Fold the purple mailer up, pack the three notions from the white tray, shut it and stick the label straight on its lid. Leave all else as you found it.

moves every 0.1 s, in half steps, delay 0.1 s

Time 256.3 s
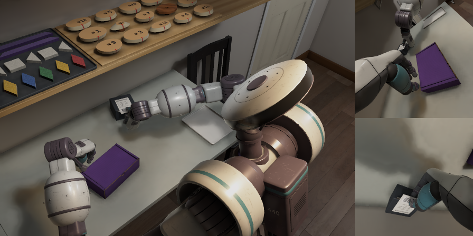C544 R462804569460526588490594468001t522542653i524573655m509554593e588741551 L426787468487599509459503409019t521461653i530423655m506423655e454779346

Rt500505500i501493500
Rt500505500i501494500
Rt500503499
Rt501505498i501494498m500500497
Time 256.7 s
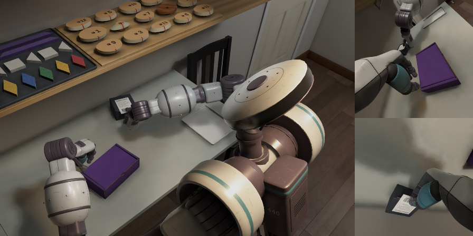C544 R462803569460525588490594468000t521546654i525565655m509554593e588741551 L426787468487599509459503409019t521461653i530423655m506423655e454779346

Rt501507497i501493497m500499496
hold
Rt501509497i501494498m500500496
Rt501510497i501493498m500500496
Rm500500496
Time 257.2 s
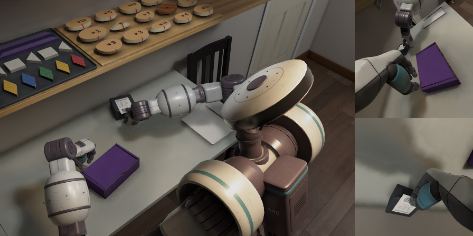C544 R462803569460525588490594468000t521547653i525563654m509554588e588741551 L426787468487599509459503409019t521461653i530423655m506423655e454779346

Rm500500496
R499498498m500500496
R500488496
R503474492m500501497
